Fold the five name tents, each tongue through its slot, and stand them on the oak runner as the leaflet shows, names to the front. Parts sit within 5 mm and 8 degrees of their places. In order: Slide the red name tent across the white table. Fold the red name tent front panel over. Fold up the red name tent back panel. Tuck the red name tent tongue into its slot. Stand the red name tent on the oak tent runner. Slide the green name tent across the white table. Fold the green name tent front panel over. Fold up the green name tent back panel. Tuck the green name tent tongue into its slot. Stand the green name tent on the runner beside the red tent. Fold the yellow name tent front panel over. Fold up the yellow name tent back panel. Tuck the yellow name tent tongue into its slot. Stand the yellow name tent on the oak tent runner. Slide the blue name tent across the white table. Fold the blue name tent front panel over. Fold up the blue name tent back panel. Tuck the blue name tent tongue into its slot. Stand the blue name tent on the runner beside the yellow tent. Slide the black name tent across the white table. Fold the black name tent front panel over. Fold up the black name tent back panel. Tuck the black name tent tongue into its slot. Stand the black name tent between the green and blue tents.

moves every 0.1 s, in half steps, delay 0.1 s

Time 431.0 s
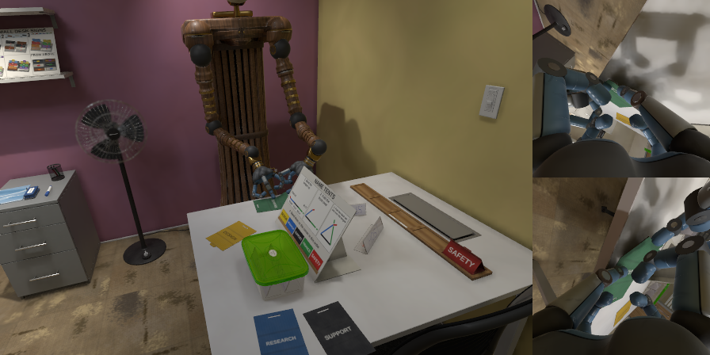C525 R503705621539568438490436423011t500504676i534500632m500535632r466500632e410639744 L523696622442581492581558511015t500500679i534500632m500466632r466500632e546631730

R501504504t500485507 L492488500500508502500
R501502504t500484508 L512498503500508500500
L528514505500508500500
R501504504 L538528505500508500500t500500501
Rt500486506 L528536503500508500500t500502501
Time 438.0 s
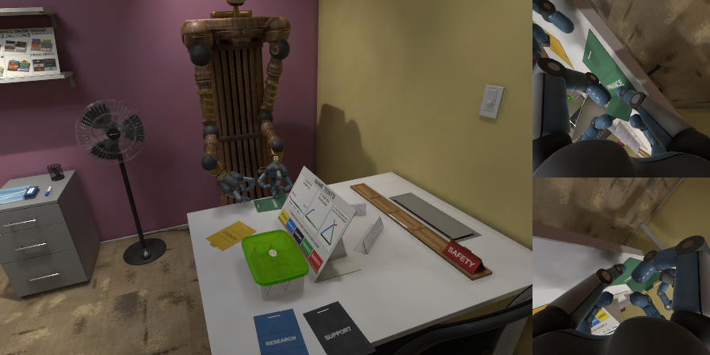C525 R469701611559580512578440516015t500500679i534500632m500535632r466500632e413638705 L505701621491571430474566570015t500500679i534500632m500466632r466500632e495637773

hold
hold
hold
hold
R502500500 L502500500
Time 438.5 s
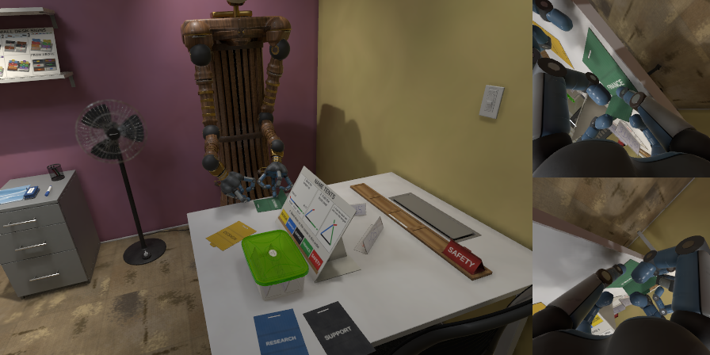C525 R469701611557581513579441518015t500500679i534500632m500535632r466500632e413637705 L505701621491571430474566570015t500500679i534500632m500466632r466500632e495637773

L502500500
hold
hold
hold
Le513504499
Le522506501
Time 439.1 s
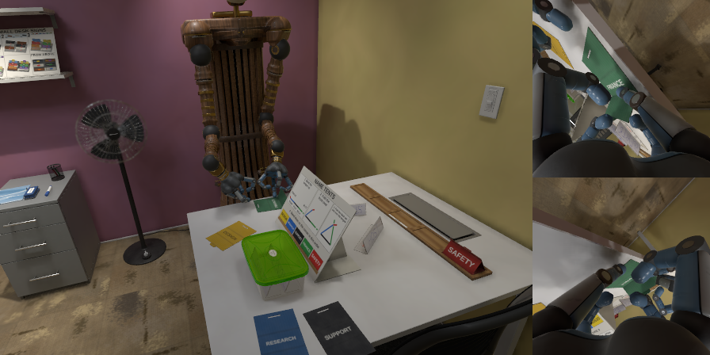C525 R469701611557581513579441517015t500500679i534500632m500535632r466500632e413638705 L505702621491571430474566570015t500500679i534500632m500466632r466500632e496637773

Le526506502
Le526506502
Le527506500
Le527504500
Le525504500
